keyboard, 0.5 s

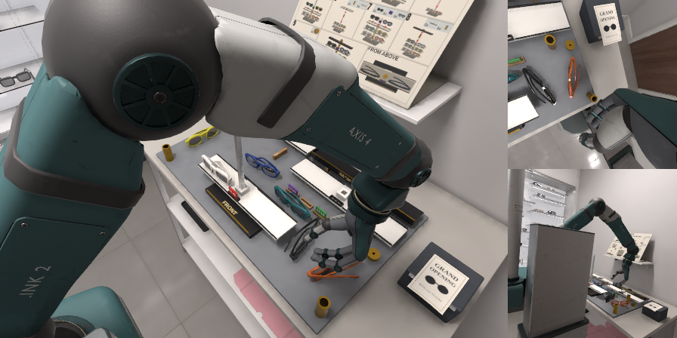R 98 506 290, -76 63 18, 50 73 -47, 21, tips 15 29 124, 21 65 125, 4 65 125. Base. Camera 712, -2 71 70, 100 3 0

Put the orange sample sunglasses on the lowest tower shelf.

> d14 f35 w13 i13 q43 j2 x1
